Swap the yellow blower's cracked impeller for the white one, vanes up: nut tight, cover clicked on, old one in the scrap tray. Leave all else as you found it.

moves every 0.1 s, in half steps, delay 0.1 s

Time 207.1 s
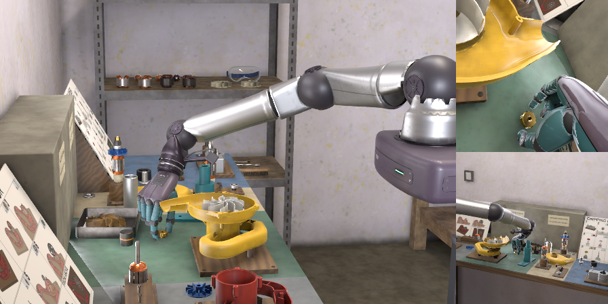C514 R466649660501600500452500412014t515526625i515568625m506544574r490540566l478539560e557566675

Rt500501500i500499500
Rt501506498i501494498m500500499r500500499l501500499
Rt501513496i502487496m500500497r500500497l501500497
Rt501516495i502484495
Rm500500497r500500497l501500497
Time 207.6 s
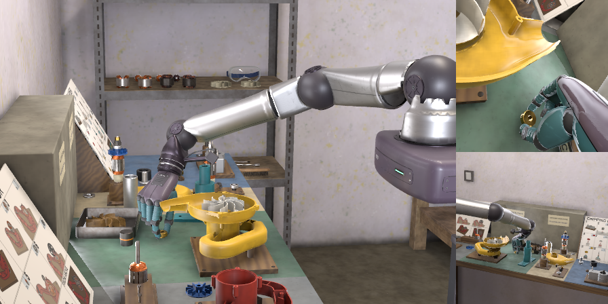C514 R466649660501600500452500412010t515530624i516565625m507544572r490540564l479540557e557566675

R501488499t502515495m500500497r500500497l500500498
R501472499m500500497r500500497l500500498
R503448500501494501500m500500497r500500497l500500498
R503424500501480501500
R504404499500462500500t501515496m500500497r500501497l500501498
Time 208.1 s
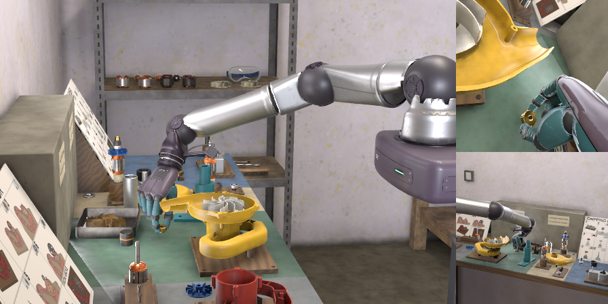C514 R466643661500600501455501411009t516530624i515565625m507544567r490540560l479540554e558562676

R506392495500442500500
R510386493500428500500m500500497l500501498
R517384489500420500500r500501498e449460462
R532390482499418499500
R549398474499416499500m500501499r499501499l500501499
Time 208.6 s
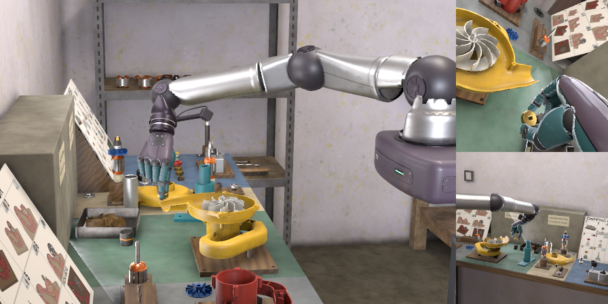C514 R468621659499600501501501400009t515530624i515565625m507544564r490541556l478541552e550553671

R565412465499416499500
R580430457499416499500
R591450452499416499500i502484495r500502500e521454511
R600468449500416497500e528462515
R603486447501418499500e530470518
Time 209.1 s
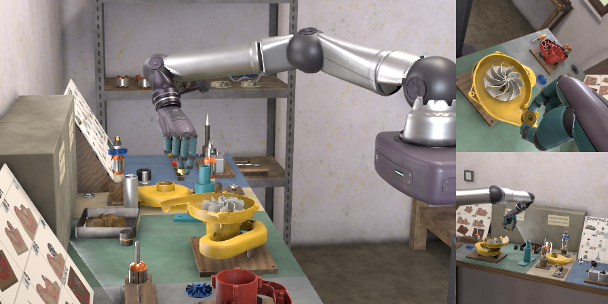C514 R483607651499600500556500417010t515530624i515565625m507545563r490543556l478542551e552542671

R603500447501420499500e529464514
R593518451499432499500e524462508
R577534460499450499500
R555544471499470499500
R532542485
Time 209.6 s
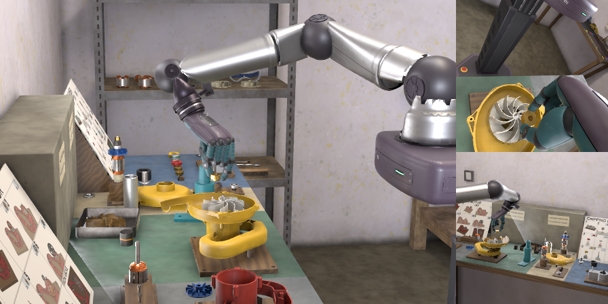C514 R500611642499600500586500449010t515530624i515565625m507545563r490543556l478542551e557537674

R516532494
R507518496
hold
hold
hold
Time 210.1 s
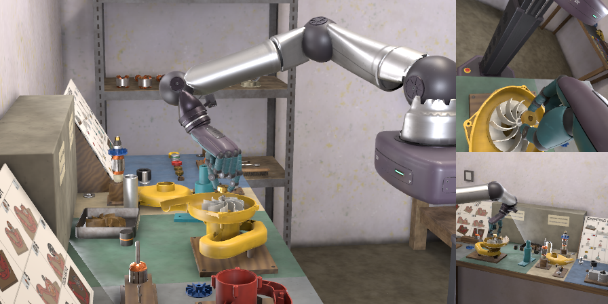C514 R502616641500600499587500451010t515530624i515565625m507545563r490543556l478542551e557538674

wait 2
R503500500
R501504501
R501508501
R501510501
R501512499
R501512499
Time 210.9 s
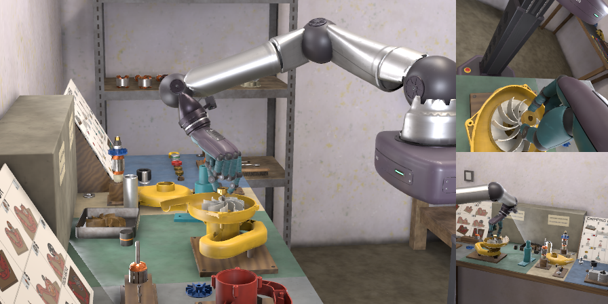C514 R502617642500600499587500451010t515530624i515565625m507545563r490543556l478542551e557539674

R501512499
R501512499
R501510499
hold
Rt500515495
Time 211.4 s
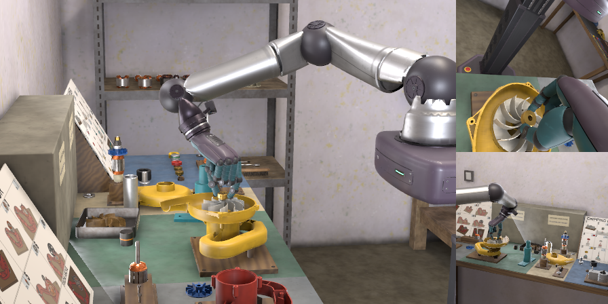C514 R502620642500600499587500451010t515530624i515565625m507545563r490543556l478542551e556540674

R501498499
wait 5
Rt500516495i503483495
R503498497501504499500t500517495i503482494
R503498497501522499500i503481494
R504498499501546499500
R506498500501576501500
R504500499501598501500e576498542
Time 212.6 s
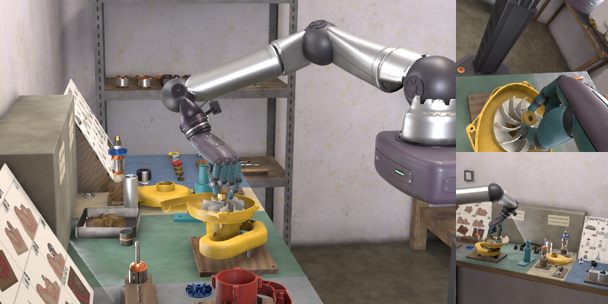C514 R502620642500600500575500434010t514530624i515565625m507545563r490543556l478542551e559540676

R506500497500618500500
R504500496499630501500
R504498496499638501500t503518494i503483494
R504498496499642501500e619458530
R503498494499644501500
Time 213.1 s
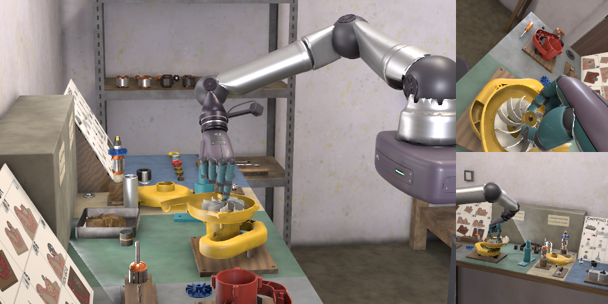C514 R503620641501600501495501400010t513530624i516564625m507545563r490543556l478542551e580535684

R503500494499644501500
R503500494500642503500t505519494
R502500493500640503500
R502500493499632501500
R503500492499624501500
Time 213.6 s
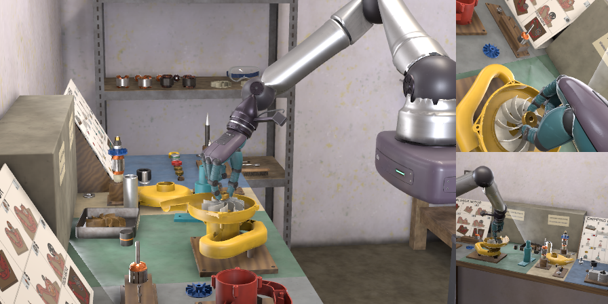C514 R502620640501600500414501450010t512530624i516564624m507545563r490543556l478542551e587509675

R502500493500616503500e370350318
R500498497501612501500
R499496501504610502500t508518494i502484495e375420303
R497494506506608500500
R498494504506604500500e408468319
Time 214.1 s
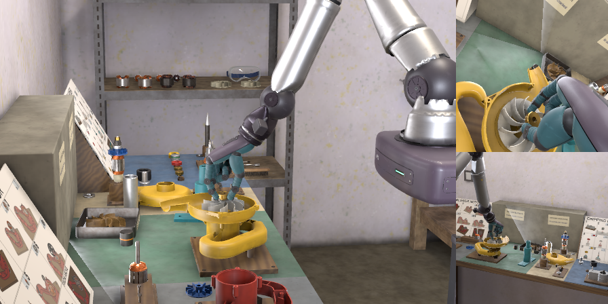C514 R502620639500600498404501527007t515532623i516564624m507545563r490543556l478542551e562487640

R500494503504600499500
R503496503504594499500t501516495i503483495
R501496501503586497500e452504355
R501496501503582500500
R500496503501584501500e474514445
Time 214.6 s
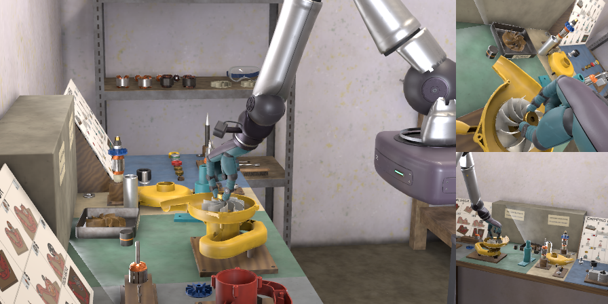C514 R501620640500600500440500580007t518531624i517563625m507545563r490543556l478542551e549486610

R501496501500594500500e477518502
R503498503499606499500
R506498503497620497500t500519494i501483494
R506498500497630497500
R506498500497638497500
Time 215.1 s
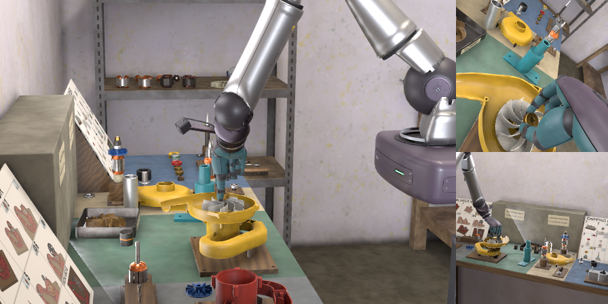C514 R500620641499600501511499599008t517531624i515562625m507545563r490543556l478542551e543491611

R507498499499642499500
R507498499497642500500e459560553
R507498496497642500500e472564591
R507498496497642500500e490568628
R507498496497642500500e508574655
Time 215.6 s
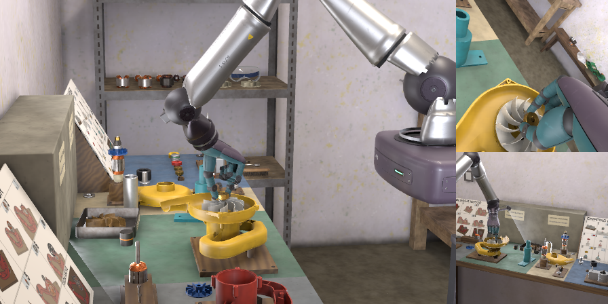C514 R501620642499600501590500544007t517532624i515563625m507545563r490543556l478542551e537503625

R507498496497642500500e529576663
R506498495497640500500e550574662
R505498493497624500500t498518494i503481493e561566644
R500498492499604501500e564556621
R500498492499570501500
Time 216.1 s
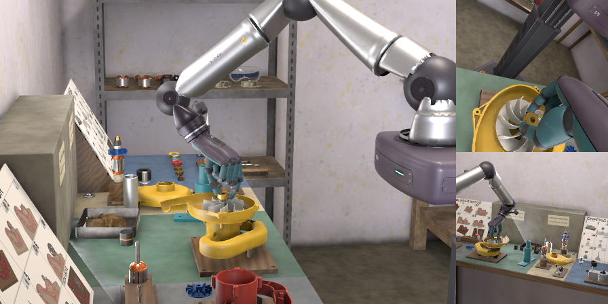C514 R503620642501600501589499455007t517531624i515563625m507545563r490543556l478542551e546516655

hold
hold
R496498493
hold
Rt496518494
R501498499500500500500
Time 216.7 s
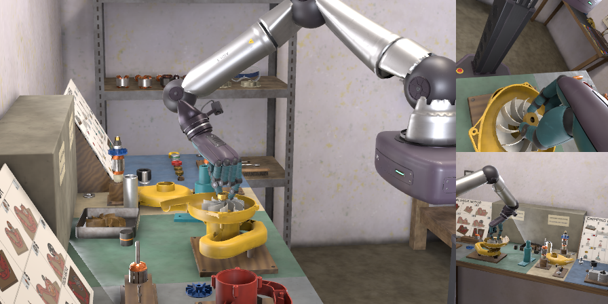C514 R503620642501600500581499441007t517531624i515563625m507545563r490543556l478542551e549519660

hold
hold
hold
R503498497500500500500
hold
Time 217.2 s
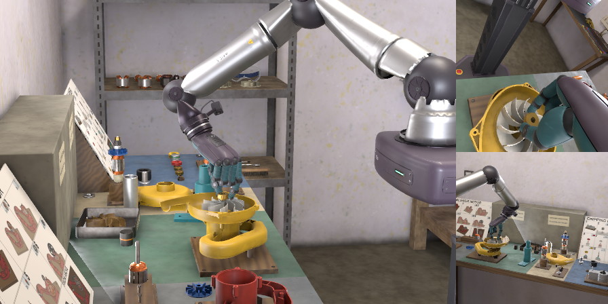C514 R503620643502600500580498440007t516531624i515563625m507545563r490543556l478542551e549519660

hold
hold
hold
Rt499510497i502490497
Rt500501500i500499500
Rt500498500i500502500
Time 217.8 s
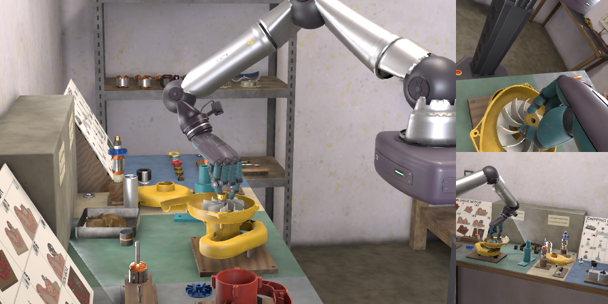C514 R503620643503600499580498440009t515530624i516563625m507545563r490543556l478542551e549519660

R501498499t500497500i500504500
Rt500491500i500509500m500500502r500499502l500499501
Rt499491499i500509500m500498504r500498503l501498503
Rt500494500i500505500m500498507r500498506l501498506
Rt500498500m500499507l500500504
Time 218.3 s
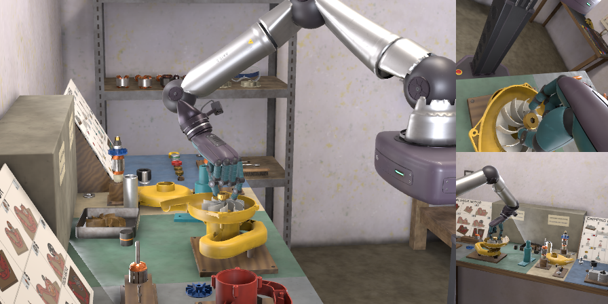C514 R503620642502600499580498441022t515520624i515573625m507543567r490541560l479540554e549519660

Rm499500506r500500504l500500503
Rt500501500r500500502l500500502
Rm500501502r500500502
Rr500500502l500500502
hold
Rr500499501l501500501
Rr500499501l501499501
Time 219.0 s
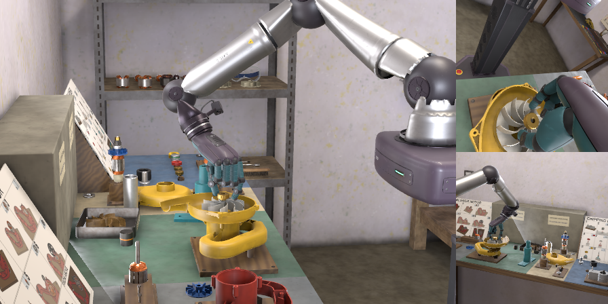C514 R503620643502600500580498441022t515521624i515573625m507544574r490540566l479539560e549519660

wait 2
R496498490501500504500
R489498483502496509500e501500501
R488498481501478507500
R495498488500454506500
R499498493500424503500
R502498496501400501500
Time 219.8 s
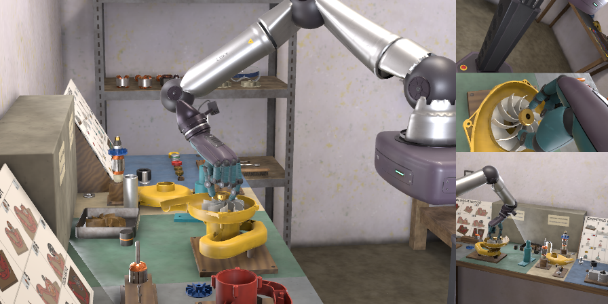C514 R501620640498600500588502453022t515521624i515573625m507544574r490540566l479539560e547519659

R501498499500378500500
R501498499500366500500
R501498499501358499500
R501498499501356499500
R501496499503354500500
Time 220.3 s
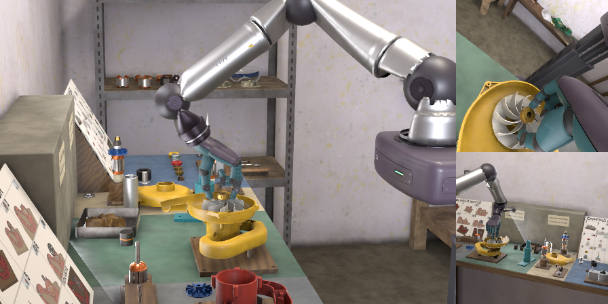C514 R501620640498600498593502538022t515521624i515573625m507544574r490540566l479539560e543514651

R501498499500354500500
R501498499500352500500
R501498499500352500500e547448504
R501498499501354501500
R503498497501354501500
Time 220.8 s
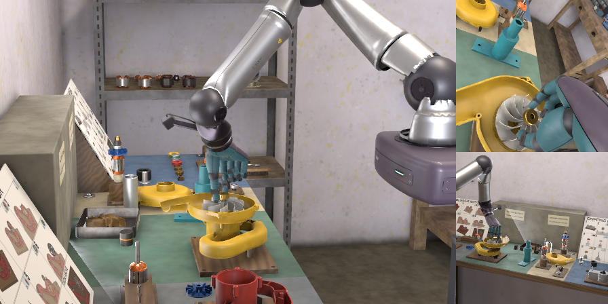C514 R501620640501600498514502599022t515521624i515573625m507544574r490540566l479539560e550503649

R503498497501354501500e577454528
R504498496500354500500
R506498497500354500500e593472545
R506500497500354500500
R507500499499354501500
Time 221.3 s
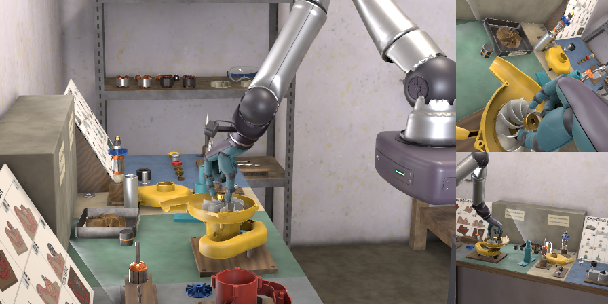C514 R500620640502600500422502563022t515521624i515573625m507544574r490540566l479539560e566496656

R507500499499354501500
R508498500497354500500
R507500502499354499500
R507500505499354499500e507534534
R507500505499354501500e483544532
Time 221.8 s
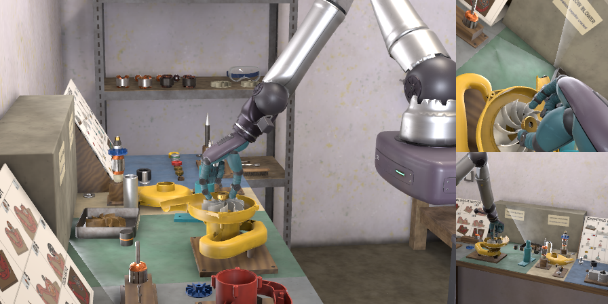C514 R500620639502600502406502465023t516520624i515573625m507544574r490540566l479539560e576498663

R504500504497354500500e462552527
R503498503497354500500t499501500
R503498503499354499500
R503498503500354497500
R503500503500354497500
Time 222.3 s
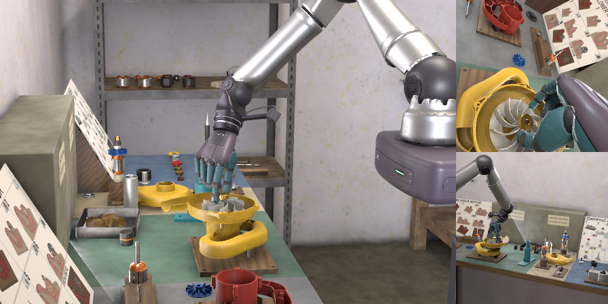C514 R501620640498600502482502402023t515520624i515573625m507544574r490540566l479539560e566509666

R501500501500356497500
R501498501500372497500
R501496499500392497500
R501496499500430497500
R501498499500462497500
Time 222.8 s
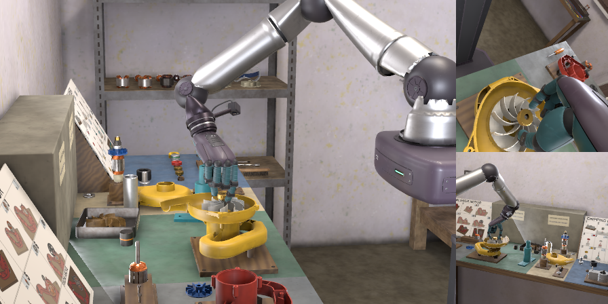C514 R501620640497600501567502426022t515521624i515573625m507544574r490540566l479539560e551517661

hold
hold
hold
hold
hold
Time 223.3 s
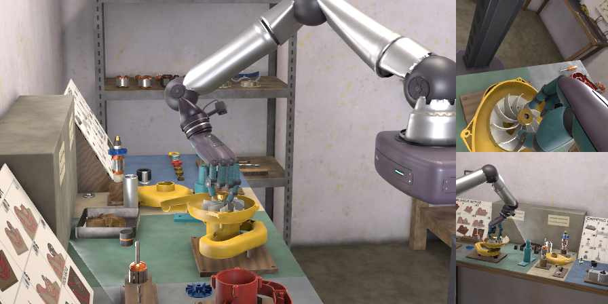C514 R501620640499600501574501433022t515521624i515573625m507544574r490540566l479539560e550517660

R506498503t500511500i500491500
R510498505500500497500t500512500i500490500
R511498506t500511500i500489500
R508498503500504497500t500502499i500498499
R506500503500524500500t502510497i501492497m500500498r500500498l500501498
R506500503500548500500t504517494i503485495m500500497r500500497l501500497
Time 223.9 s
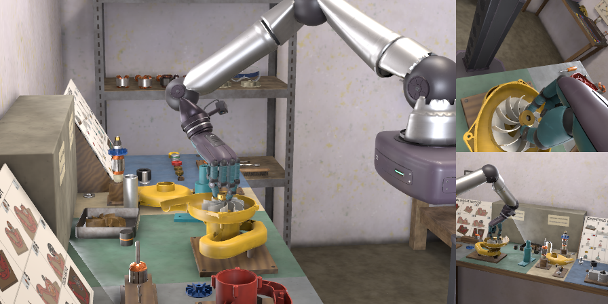C514 R502620641500600500572500431011t513528624i515565625m507544573r490540566l479539559e551517661

R506498503500576500500t504520493i503483494m500500497r500500497l501500497
R507498502500600500500t505520493i503482494m500500497r500500497l501500497
R507498499500618500500t506520494m500500497r500500497
R507498499500632500500m500500497r500500497l500500498
R507498499499640501500t507520494m500500497r500500497l500500498
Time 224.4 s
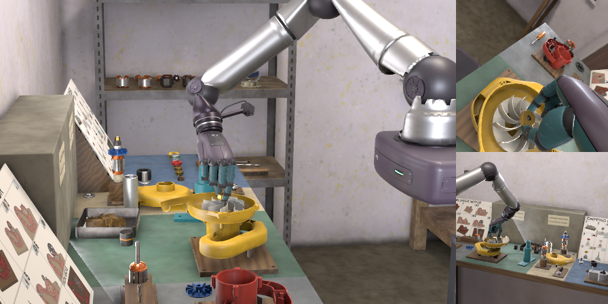C514 R502620641500600501514501401009t511530624i516564625m507544568r490540561l479539555e562512666

R506498497499644501500
R506498497499644501500t508520494m500500497r500501497l500501498
R506498497500644500500
R504498496500644500500t509520494i502484495m500500497l500501498
R506498495500644500500
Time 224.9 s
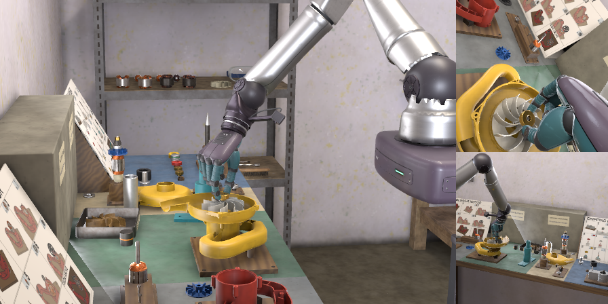C514 R501620641501600501424501435009t512529624i516563625m507544564r490541557l479540552e576501666

R506498495499644501500m500501498r499501499l500501499
R505498493500644500500e496490487
R505498493500644500500e468500483
R503498494501644499500r500502499e439506474
R502498493501644499500
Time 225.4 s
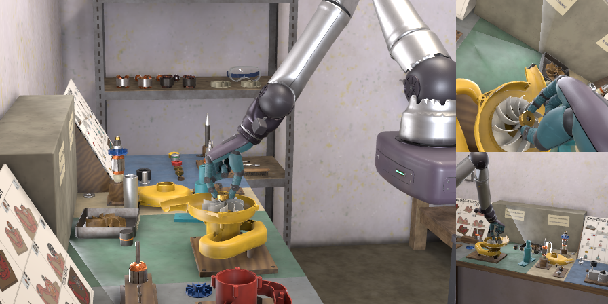C514 R502620642501600499405501530010t513529624i515563625m507545562r490542556l478541551e575498663

R500498494503642500500e401520460
R500498494503642500500
R500498494503642500500
R499498496501644499500e410546466
R499498496501644499500
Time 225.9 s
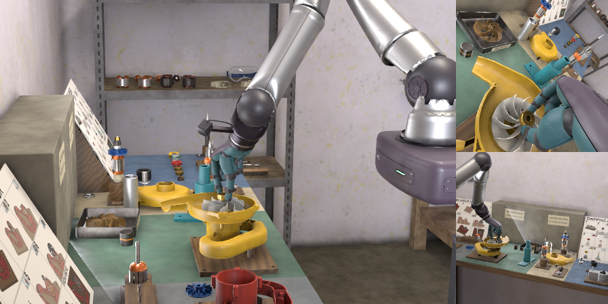C514 R502620642499600499474501596010t513529624i515563625m507545562r490543556l478541551e557503655

R497498497501644499500t508521493
R497498497501644499500
R497498500501644499500e455558498
R497498500500644500500
R499498501500642500500
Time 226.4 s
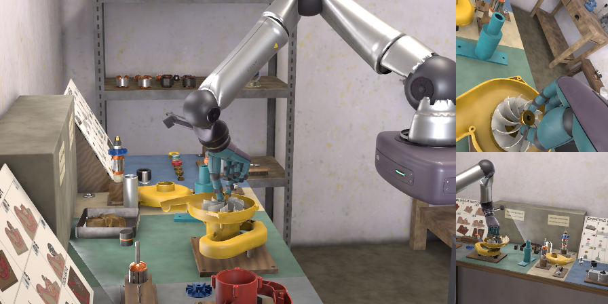C514 R502620641499600500568501574010t513530624i515564625m507545562r490543556l478541551e545514653

R500498503500642500500
R501498504500644500500
R501498504500644500500
R503498506500644500500
R504498504499640499500e551530565
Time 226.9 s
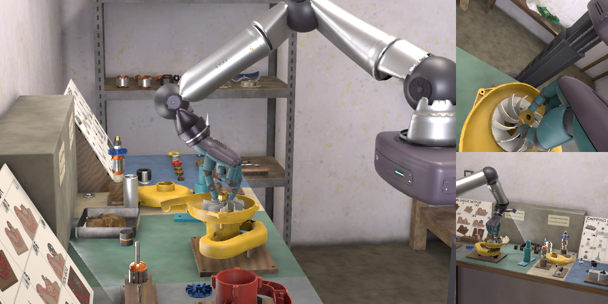C514 R502620641499600501599501483010t515530624i515564625m507545562r490543556l478541551e546521659

R503498503499626499500e569540578
R503498503499604499500e573550580
R504498502499568499500
R504498502500536500500
hold
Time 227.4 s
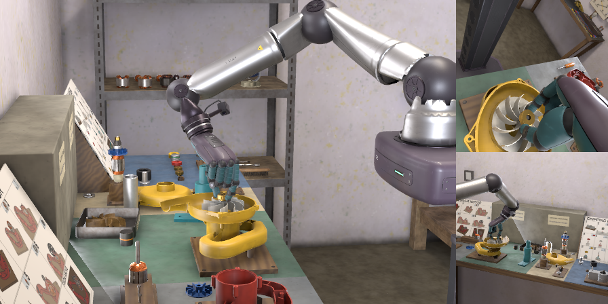C514 R501620641500600500568500427010t515530624i515564625m507545562r490543556l478541551e557528671

hold
R507498502500502500500
hold
R503498500500500500500
hold
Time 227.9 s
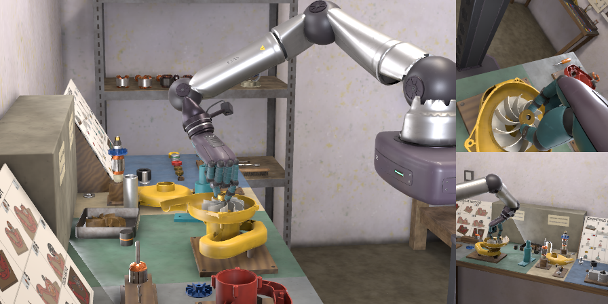C514 R501620641500600500566500425010t515530624i515564625m507545562r490543556l478541551e558528672

hold
hold
R506498500500496500500t504518495i502484495
R507498502500490500500t502508498i501493498
R507498502500474500500t500499500i500501500
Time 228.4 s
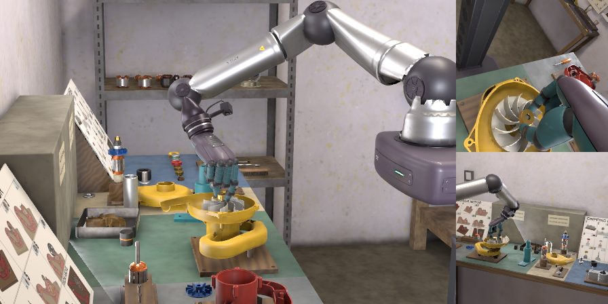C514 R501620641500600500568500427010t516529624i515564625m507545562r490543556l478541551e557529671

R507498502500454500500t500498500i500503500
R506498500500424500500t500496500i500504500
R504498499500398500500t500492500i500507500m500499504r500499502l500499502
R503498497501376499500i500505500m500499506r500498506l501498505
R501498499503362500500t499496500i500503500m500500506r500499504l500499504
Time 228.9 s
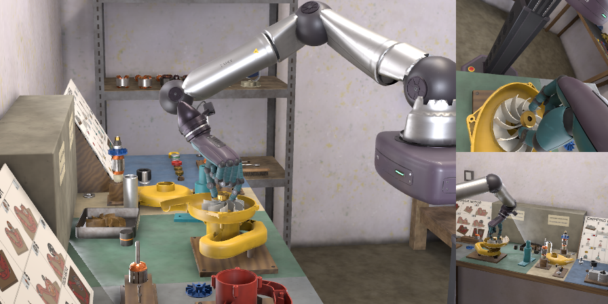C514 R502620641499600499596501471021t516521624i515572625m507544566r490542558l478540553e550528666

R501498499503352500500m499500506r500497504
R501498499501348499500m499500505r500498504l500500502
R501496499501348499500m500499504e497458476
R501498499501348499500m500500502
R501498499500348500500m500500502r500500502l500500502
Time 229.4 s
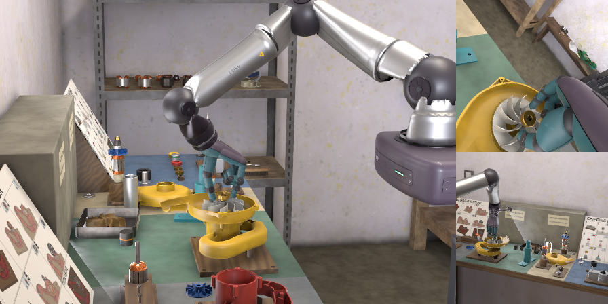C514 R502620641499600499573501569023t515520624i515573625m506543573r490539564l478540557e547521659

R501498499500348500500r500501502e542446505
R503498497501348501500
R503498497501348501500l501500501e572446526
R503498497501348501500
R504498496500348500500e601454540
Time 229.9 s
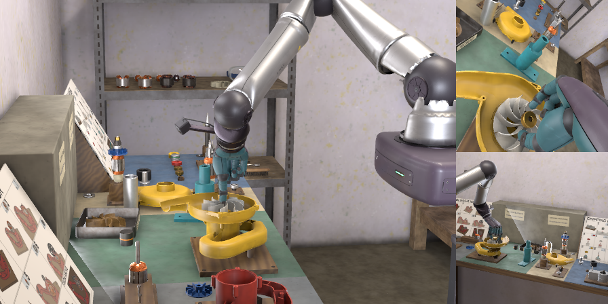C514 R501620641500600499474501597023t515520624i515573625m506544574r490540566l479540559e558510662

R504498496500348500500l500499501
R506498497500348500500e617466539
R506498497499348501500
R507498499499346501500
R506496500499346501500
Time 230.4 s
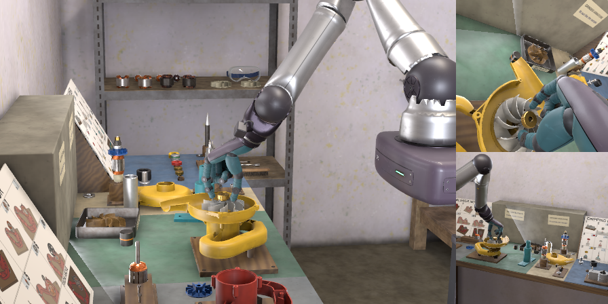C514 R502621641502600500403502523023t515520624i515573625m506544574r490540566l478539560e578502667

R503496500497348503500
R503496500497348503500
R504496502497348500500
R506498503499348499500
R507498505499348499500e425546498
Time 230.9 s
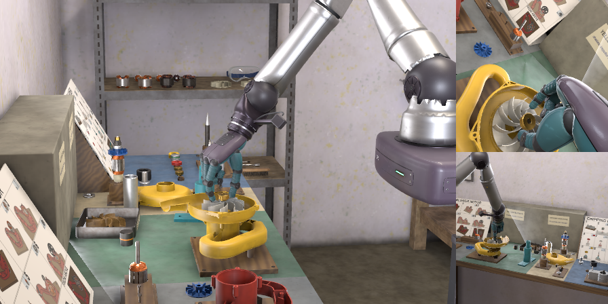C514 R501620640499600501434500425023t515520624i515573625m506544574r490540566l478539560e572500663

R506500503500350497500
R504500504500350497500
R501498501500348497500
R501498501500352497500
R500498500500370497500
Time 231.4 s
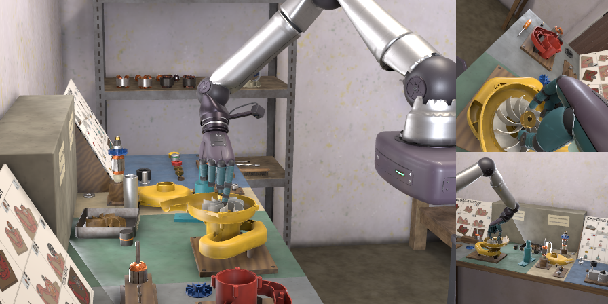C514 R502620641499600501534501406023t515520624i515573625m506544574r490540566l478539560e556511661

R500498500500396497500
R500496500500434497500
hold
R501498499
hold
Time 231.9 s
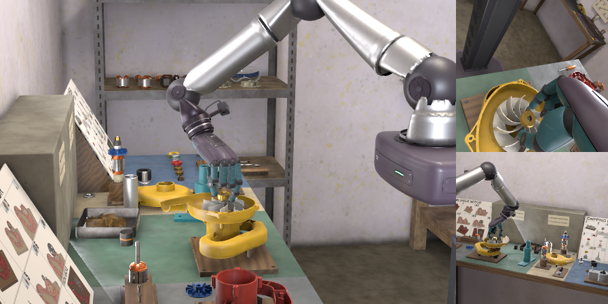C514 R502620641500600500573500432023t515520624i515573625m506544574r490540566l478539560e548514657

hold
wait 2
Rt500506500i500495500
R501498499t500512500i500489500
Rt500512500i500489500
Rt500502500i500498500
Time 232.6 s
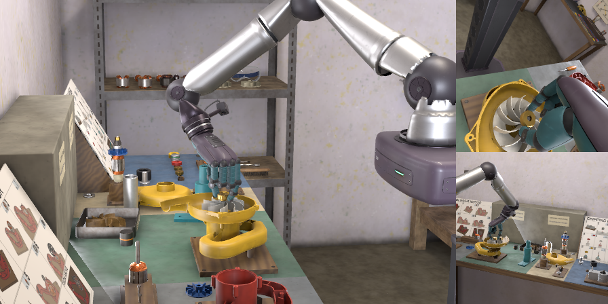C514 R502620641500600500573500432011t515528625i515565626m506544574r490540566l478539560e548514656

Rt501506498i501494498m500500498r500500498l501501498
Rt501514495i502486495m500500497r500500497l501500497
Rt502519494i503482494m500500497r500500497l501500497
Rt502518494m500500497r500500497l501500497
R501498499501502501500t502519494i503482494m500500497r500500497
R503498500501522501500m500500497r500500497l500500498
R504498499500546500500m500500497r500500497l500500498
R506498500500576500500m500500497l500500498
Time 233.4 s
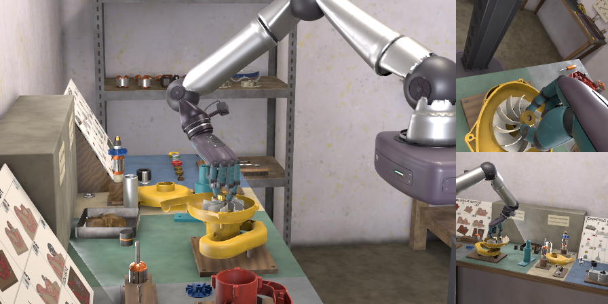C514 R502620641500600501569501428009t515529624i516564625m506544568r490540560l479539555e549514657

R504498499500598500500m500500497r500501497l500501498
R504498499500618500500
R503498497499632501500m500500497l500501498
R503498497499640501500
R503498497499642501500t504519494m500501498r499501499l500501499
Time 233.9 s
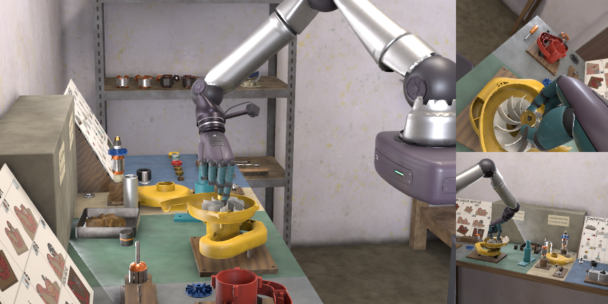C514 R502620641500600501502501400009t514529624i516564625m506544564r490541557l479540552e562507663

R503498497500644500500
R502498496500644500500
R502498496501644501500r500502499l500501500
R502498496501644501500
R504498496501642501500
